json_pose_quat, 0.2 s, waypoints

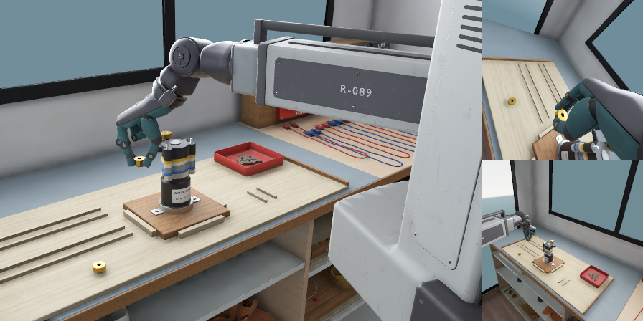R 501 420 203, 0 -1 -100, 57 82 -1, 15, tips 15 32 122, 24 60 122, 6 64 123, -8 28 65, -17 31 57. Base. Camera -399 533 572, 87 -31 -38, -32 -95 3
{"arm": {"position": [0.501, 0.420, 0.203], "rotation": [0.002, 0.300, 0.954, -0.005], "gripper": 0.015, "thumb": [0.015, 0.032, 0.122], "index": [0.024, 0.060, 0.122], "middle": [0.006, 0.064, 0.123], "ring": [-0.008, 0.028, 0.065], "little": [-0.017, 0.031, 0.057]}, "base": [0.000, 0.000, 0.000]}

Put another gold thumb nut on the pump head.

{"arm": {"position": [0.561, 0.371, 0.252], "rotation": [0.002, 0.030, 1.000, -0.006], "gripper": 0.000, "thumb": [0.016, 0.044, 0.117], "index": [0.023, 0.054, 0.121], "middle": [0.006, 0.056, 0.120], "ring": [-0.008, 0.028, 0.063], "little": [-0.016, 0.031, 0.058]}, "base": [0.000, 0.000, -0.001]}
